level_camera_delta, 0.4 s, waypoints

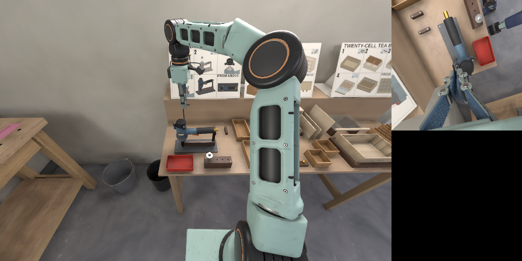R -55 367 553, 1 100 0, -10 0 -100, 3. Base. Camera 1473, 0 70 72, 100 0 0

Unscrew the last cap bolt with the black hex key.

R497502504498388501497 B500500500
